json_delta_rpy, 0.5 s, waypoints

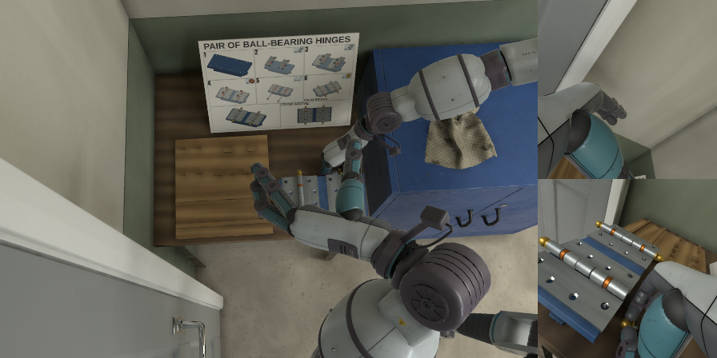R 534 -388 -2, -11 18 -98, 85 52 0, 0, tips 24 41 132, 27 70 135, 9 54 84. L 616 -146 707, 43 -82 -37, -85 -51 14, 119, tips 21 14 152, 30 -130 154, 6 -130 154. Base. Camera 602 88 1385, 8 -27 -96, -96 -29 0

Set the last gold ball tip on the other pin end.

{"right": {"position": {"x": 0.3, "y": -1.9, "z": 5.5}, "thumb": {"thumb_x": 0.3, "thumb_y": 3.2, "thumb_z": -1.2}, "index": {"index_x": 0.4, "index_y": -3.6, "index_z": -1.4}, "middle": {"middle_x": 0.0, "middle_y": 2.0, "middle_z": -4.3}}, "left": {"position": {"x": 0.3, "y": -0.3, "z": -0.2}, "rotation": {"roll": -0.1, "pitch": 0.0, "yaw": 0.1}, "thumb": {"thumb_x": -0.1, "thumb_y": 0.0, "thumb_z": 0.0}, "middle": {"middle_x": -0.1, "middle_y": 0.1, "middle_z": 0.0}}}
